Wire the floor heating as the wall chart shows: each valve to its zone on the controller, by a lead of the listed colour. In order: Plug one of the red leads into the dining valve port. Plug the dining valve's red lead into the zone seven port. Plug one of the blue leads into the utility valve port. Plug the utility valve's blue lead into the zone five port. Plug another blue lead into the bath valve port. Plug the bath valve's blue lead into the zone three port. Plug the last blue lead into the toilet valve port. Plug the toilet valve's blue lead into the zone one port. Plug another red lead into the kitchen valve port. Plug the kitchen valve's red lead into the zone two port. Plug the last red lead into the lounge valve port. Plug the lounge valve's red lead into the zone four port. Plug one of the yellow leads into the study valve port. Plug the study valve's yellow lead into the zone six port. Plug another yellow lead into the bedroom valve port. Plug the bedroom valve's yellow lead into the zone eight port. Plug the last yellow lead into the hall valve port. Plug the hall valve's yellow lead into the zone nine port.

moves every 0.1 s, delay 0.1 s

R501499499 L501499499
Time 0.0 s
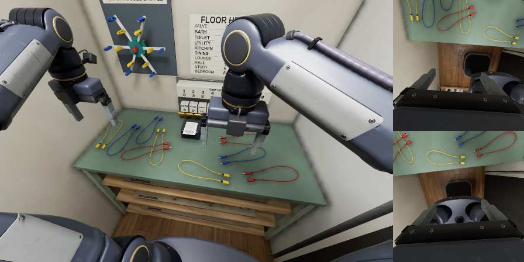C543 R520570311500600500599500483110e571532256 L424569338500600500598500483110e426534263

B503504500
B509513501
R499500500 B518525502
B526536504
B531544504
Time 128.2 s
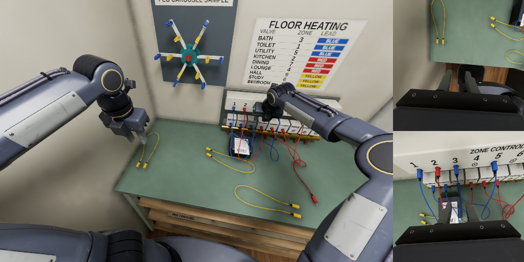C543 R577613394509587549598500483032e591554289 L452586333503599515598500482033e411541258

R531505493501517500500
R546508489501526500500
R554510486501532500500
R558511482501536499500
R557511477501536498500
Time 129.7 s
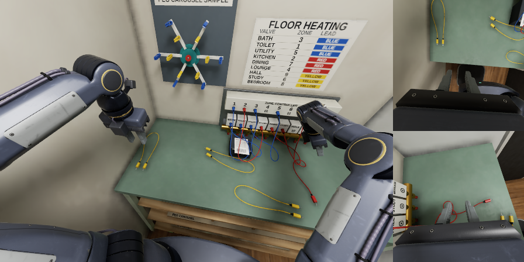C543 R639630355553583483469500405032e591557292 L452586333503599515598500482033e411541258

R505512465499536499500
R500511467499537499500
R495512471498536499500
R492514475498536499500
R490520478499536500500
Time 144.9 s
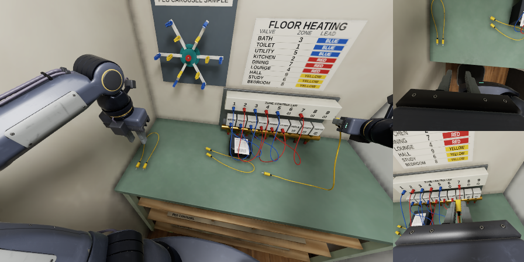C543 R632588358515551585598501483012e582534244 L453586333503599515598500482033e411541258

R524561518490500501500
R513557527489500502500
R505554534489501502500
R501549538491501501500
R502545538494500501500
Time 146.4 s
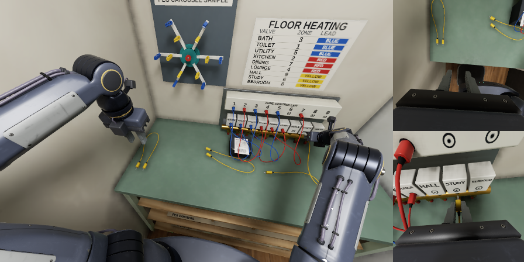C543 R654647397512570570598500482012e595574305 L452586333503599515598500482033e411541258

hold
hold
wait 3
R499498499
hold
hold
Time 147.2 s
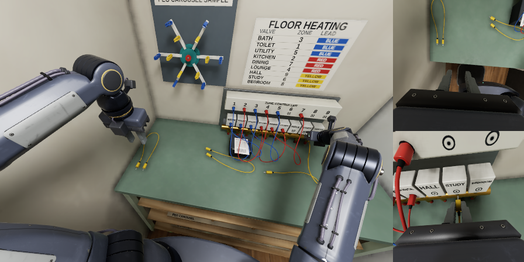C543 R654646398513570570598500482012e595575305 L452586333503599515598500482033e411541258

R499499499
hold
R499499501
R499498505
R500498508
R501498509
R502499509
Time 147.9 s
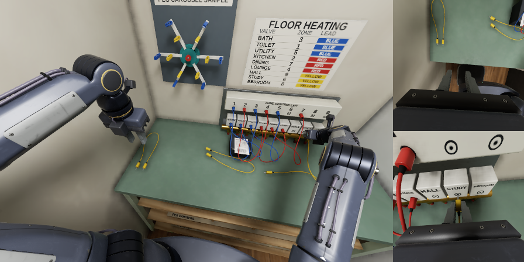C543 R653646400513570570598500482012e595577306 L452586333503599515598500482033e411541258

R501499509
R502499510
R502499511
R502499510501500500500
hold
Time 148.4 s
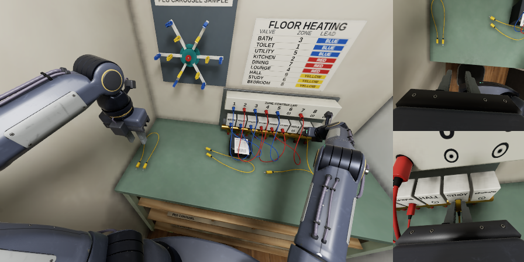C543 R654646405512571569599500483012e596582309 L453586333503599515598500482033e411541258

R501499504
R500499500
R500499498
hold
hold
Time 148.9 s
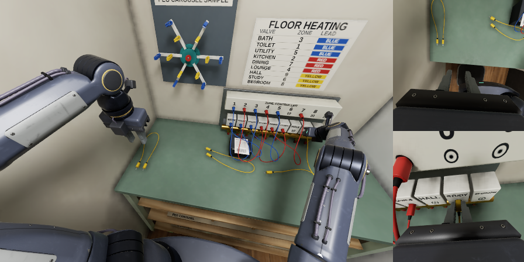C543 R654646404512571570599500483012e595582309 L452586333503599515598500482033e411541258

R499499499500500500520
hold
hold
hold
R500499499
hold
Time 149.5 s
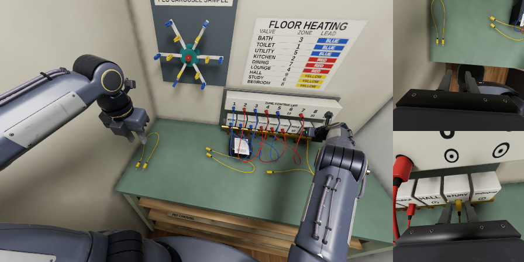C543 R654646404512571570599500483032e595582308 L452586333503599515598500482033e411541258

R500498498
R498490489
R496479479
R494468470
R491463464500501500500
R485464459499505500500e478450472
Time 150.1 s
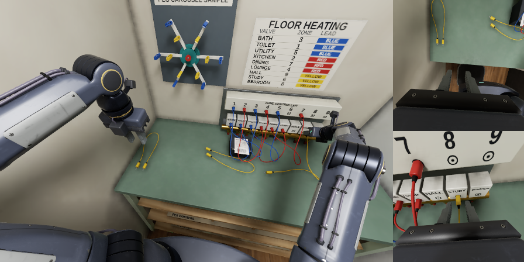C543 R653639397512570570598500483032e594571303 L452586333503599515598500482033e411541258

R477472458498511500500e467452473
R467492466497520501500e455462484
R458511473497527502500e439477502
R451522478496531502500
R449526478496533502500
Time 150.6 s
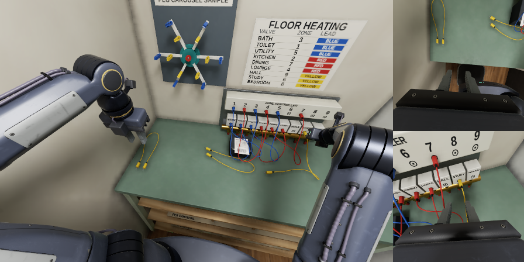C543 R639630378529573562590501457032e574549293 L452586333503599515598500482033e411541258

R448525479497533502500
R447524477497533502500
R446523477498533502500
R445524477498533502500
R447528477499532502500
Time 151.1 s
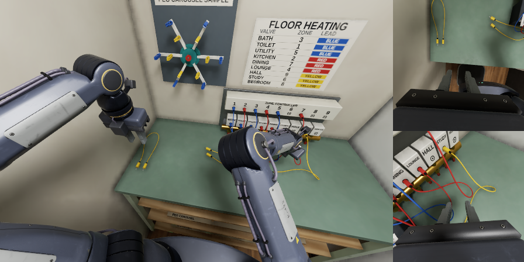C543 R612644366554578533552500414032e522567305 L453586333503599515598500482033e411541258

R454531479499530502500e451564494
R471533485499523502500e475551500
R491532493499515502500
R501523497499508501500
hold
